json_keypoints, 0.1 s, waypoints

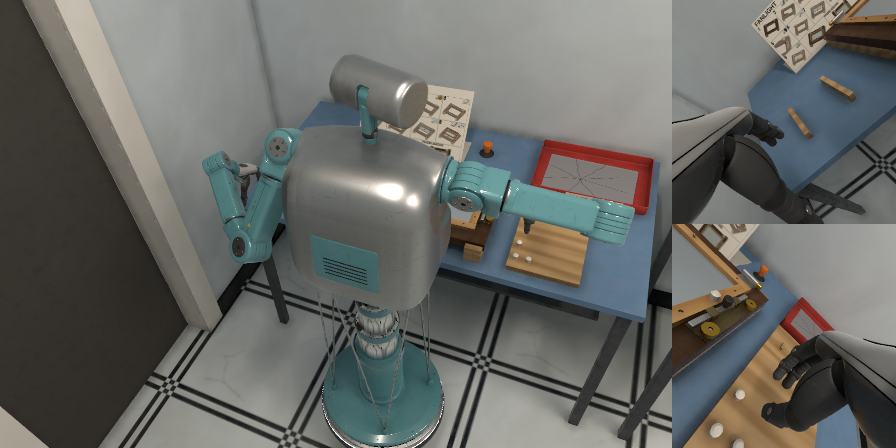R 346 -372 141, 1 0 -100, 100 -1 1, 30, tips 15 24 125, 24 69 125, 7 69 125. L 151 490 196, 0 0 -100, -100 0 0, 96, tips 15 12 123, 21 -106 124, 4 -106 125. Base. Camera -910 -423 1401, 60 35 -72, 41 -91 -9
{"right": {"points": [344.9, -371.7, 260.6, 320.7, -371.6, 140.5, 370.3, -372.0, 140.7], "thumb": [15.3, 24.5, 124.5], "index": [24.2, 69.2, 125.0], "middle": [6.6, 68.8, 125.1]}, "left": {"points": [150.4, 490.1, 315.6, 92.5, 490.1, 195.6, 208.5, 490.1, 195.7], "thumb": [15.2, 12.0, 123.1], "index": [21.2, -105.7, 124.2], "middle": [4.1, -106.2, 125.3]}, "base": [0.0, 0.0, 0.000]}

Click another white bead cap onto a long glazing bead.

{"right": {"points": [334.5, -391.1, 243.4, 308.8, -391.3, 123.5, 358.7, -391.7, 123.2], "thumb": [15.5, 24.2, 124.5], "middle": [6.6, 68.7, 125.2]}, "left": {"points": [151.2, 490.1, 315.5, 93.2, 490.1, 195.5, 209.2, 490.1, 195.5]}, "base": [0.3, 0.4, -0.001]}
